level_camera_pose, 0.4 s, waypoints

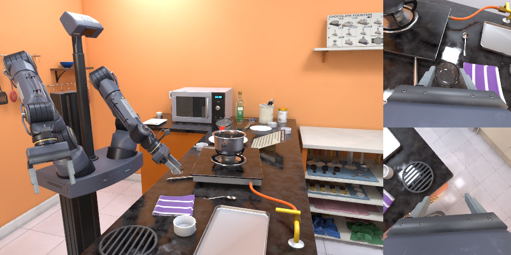R -411 358 771, 25 91 -34, -80 0 -61, 88. L -68 466 1157, 71 71 -3, -5 0 -100, 59. Base. Camera 1430, 0 24 97, 100 1 0
R397590443525591466420500439088 L483617539571571497495500400059 B500500500

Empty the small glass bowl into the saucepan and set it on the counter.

R397590442525591466420500440088 L483617539571571497495500400053
